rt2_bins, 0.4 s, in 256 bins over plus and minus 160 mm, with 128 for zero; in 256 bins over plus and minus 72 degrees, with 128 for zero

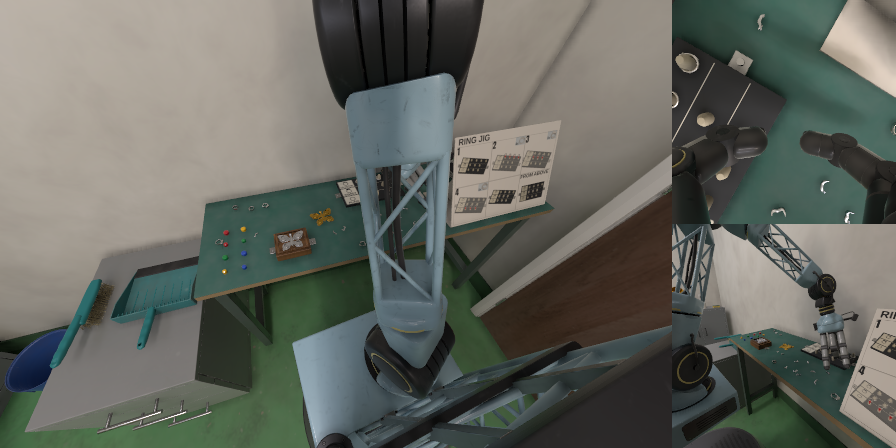R 538 -286 64, 5 -32 -95, -92 -38 8, 28, tips 0 -27 158, 30 123 158, 0 24 160, -30 124 157. Camera 12 176 624, 60 -22 -77, -35 -94 0

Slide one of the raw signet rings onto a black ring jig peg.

0 52 108 128 133 131 92 208 128 128 128 128 129 127 128 128 128 128 128 128
